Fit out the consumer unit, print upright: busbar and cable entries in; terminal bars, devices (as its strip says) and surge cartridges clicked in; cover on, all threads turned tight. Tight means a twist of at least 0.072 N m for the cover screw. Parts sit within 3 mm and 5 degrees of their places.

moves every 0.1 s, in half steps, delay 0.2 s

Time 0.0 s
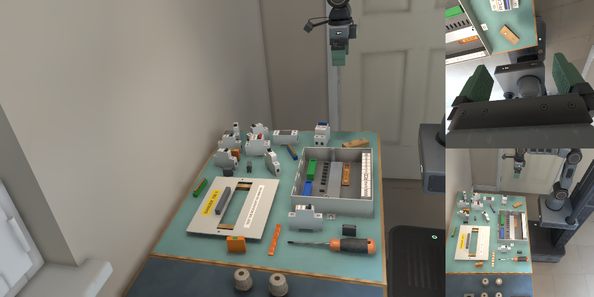C529 R580606552500600501536499593094e658553519

hold
R500496500
R500486500e500486500
R500470500e500468500
R500458500e500456500
R500450500e500456500
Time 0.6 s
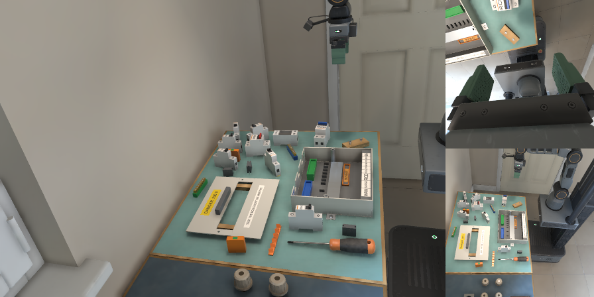C529 R580603552500600501536499593094e658552519

R500448500e500458500
R500452500e500458500
R500458500e500458500
R500460500e500458500
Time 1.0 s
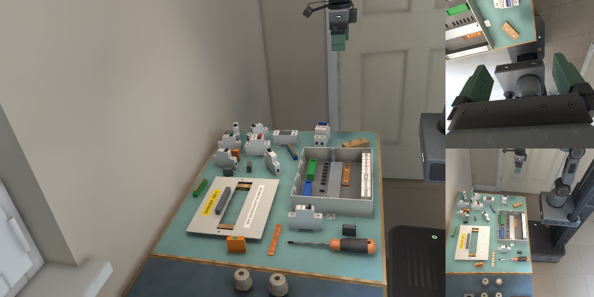C529 R580592552500600501536499593094e658543519

R500458500e500458500
R500460500e500458500
R500460500e500458500
R500458500e500458500
